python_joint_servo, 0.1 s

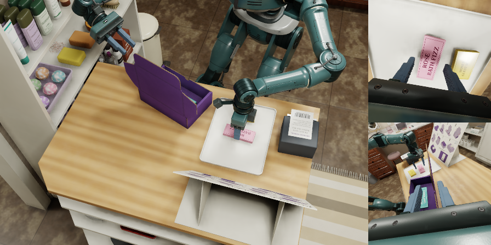R joints 87 24 -56 39 -54 90 -71, 626 -120 1091, -1 91 -42, 100 2 1, 35. L joints 78 48 -78 83 -98 93 -38, 529 290 863, 0 -1 -100, -95 -31 0, 64. Torso joints 324. Base. Camera 1246 690 2051, -42 -39 -82, -63 77 -4
right.servo_j([1.525, 0.418, -0.985, 0.675, -0.946, 1.564, -1.243])
right.gripper.move(0.035)
left.servo_j([1.370, 0.830, -1.354, 1.449, -1.711, 1.615, -0.655])
left.gripper.move(0.064)
torso.move(0.324)
base.move(0.000, 0.000, 0.000)

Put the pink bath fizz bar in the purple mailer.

left.servo_j([1.333, 0.825, -1.366, 1.440, -1.733, 1.569, -0.659])
